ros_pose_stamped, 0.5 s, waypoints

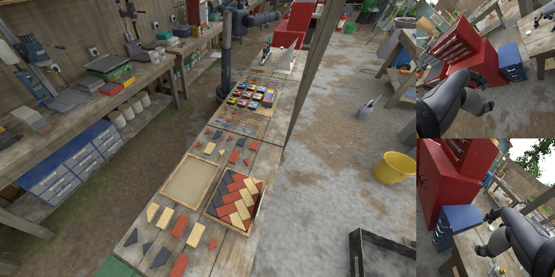R 459 55 246, 24 5 -97, 97 -11 24, 65, tips 15 8 124, 23 88 125, 6 90 125, -10 40 67, -22 39 60. L 372 479 427, 0 0 -100, -94 35 0, 34, tips 15 -22 124, 24 -71 125, 6 -71 125, -10 -40 66, -21 -39 59. Base. Camera -1099 -2323 959, 18 67 -72, 95 -31 -5
right_pose: {position: {x: 0.4592, y: 0.0548, z: 0.2461}, orientation: {x: 0.736, y: 0.665, z: 0.107, w: 0.064}}
right_gripper: {position: 0.0654}
right_thumb: {thumb_x: 0.0151, thumb_y: 0.0085, thumb_z: 0.1242}
right_index: {index_x: 0.0233, index_y: 0.0878, index_z: 0.1254}
right_middle: {middle_x: 0.0060, middle_y: 0.0899, middle_z: 0.1251}
right_ring: {ring_x: -0.0102, ring_y: 0.0401, ring_z: 0.0665}
right_little: {little_x: -0.0216, little_y: 0.0393, little_z: 0.0596}
left_pose: {position: {x: 0.3719, y: 0.4790, z: 0.4266}, orientation: {x: -0.569, y: 0.822, z: 0.002, w: 0.000}}
left_gripper: {position: 0.0338}
left_thumb: {thumb_x: 0.0149, thumb_y: -0.0223, thumb_z: 0.1241}
left_index: {index_x: 0.0238, index_y: -0.0708, index_z: 0.1250}
left_middle: {middle_x: 0.0059, middle_y: -0.0714, middle_z: 0.1254}
left_ring: {ring_x: -0.0096, ring_y: -0.0401, ring_z: 0.0657}
left_little: {little_x: -0.0210, little_y: -0.0392, little_z: 0.0592}
base: {forward: 0.0000, left: 0.0000, turn_left: 0.000}

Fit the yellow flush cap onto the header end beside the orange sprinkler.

right_pose: {position: {x: 0.5236, y: -0.0872, z: 0.1904}, orientation: {x: 0.780, y: 0.620, z: 0.070, w: 0.050}}
right_gripper: {position: 0.0422}
right_thumb: {thumb_x: 0.0152, thumb_y: 0.0200, thumb_z: 0.1242}
right_index: {index_x: 0.0233, index_y: 0.0737, index_z: 0.1254}
right_middle: {middle_x: 0.0059, middle_y: 0.0745, middle_z: 0.1252}
right_ring: {ring_x: -0.0102, ring_y: 0.0401, ring_z: 0.0655}
right_little: {little_x: -0.0213, little_y: 0.0394, little_z: 0.0596}
left_pose: {position: {x: 0.3717, y: 0.4790, z: 0.4266}, orientation: {x: -0.569, y: 0.822, z: 0.002, w: 0.001}}
left_gripper: {position: 0.0333}
left_thumb: {thumb_x: 0.0147, thumb_y: -0.0227, thumb_z: 0.1242}
left_index: {index_x: 0.0238, index_y: -0.0706, index_z: 0.1249}
left_ring: {ring_x: -0.0096, ring_y: -0.0400, ring_z: 0.0657}
left_little: {little_x: -0.0214, little_y: -0.0392, little_z: 0.0586}
